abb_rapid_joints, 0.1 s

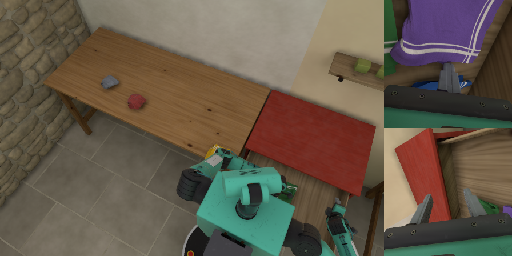R joints -44 59 14 137 15 -46 138, 419 -408 887, 76 1 -65, -65 -1 -76, 60. L joints 48 -1 -97 71 78 -82 -13, 335 -109 650, -47 7 -88, -88 -5 47, 0. Torso joints 666. Base. Camera -278 9 2385, 44 27 -85, 47 -88 -4
T_ROB_R: MoveAbsJ [-44.5,59.1,14.2,137.4,15.1,-46.0,138.5], vmax, fine, tool0;
T_ROB_R: g_MoveTo 60.0;
T_ROB_L: MoveAbsJ [47.7,-1.1,-97.3,71.2,77.6,-82.5,-12.9], vmax, fine, tool0;
T_ROB_L: g_MoveTo 0.0;
Set_torso [666.0];
Set_base [0.0,0.0,0.0];

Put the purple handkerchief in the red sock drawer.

T_ROB_L: MoveAbsJ [47.5,-0.7,-97.5,71.9,77.3,-82.2,-12.5], vmax, fine, tool0;
T_ROB_L: g_MoveTo 0.2;
Set_base [-0.1,0.0,0.0];
